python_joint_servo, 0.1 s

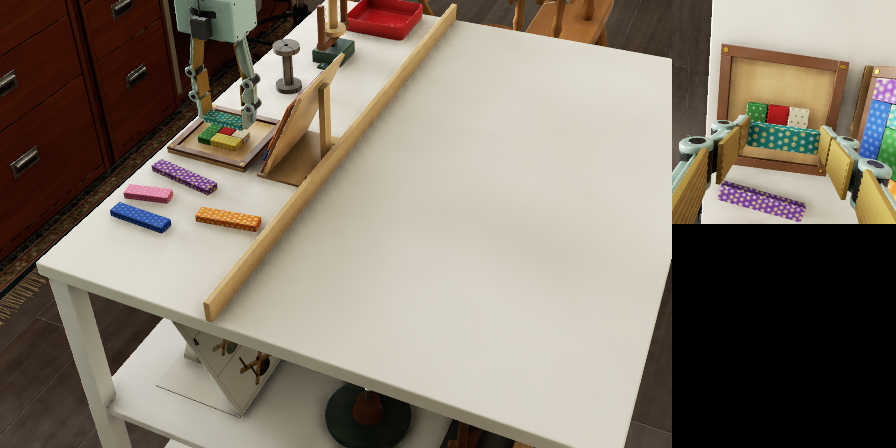R joints 5 64 60 0 58 1, 1037 -80 877, -3 0 -100, -10 -99 0, 82. Torso joints 160. Base. Camera -192 -751 1716, 73 27 -63, 33 -94 -2
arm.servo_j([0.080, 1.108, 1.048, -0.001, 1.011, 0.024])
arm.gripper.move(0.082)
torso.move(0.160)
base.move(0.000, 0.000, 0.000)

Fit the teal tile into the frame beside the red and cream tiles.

arm.servo_j([0.072, 1.171, 0.923, 0.003, 1.046, 0.031])
arm.gripper.move(0.078)
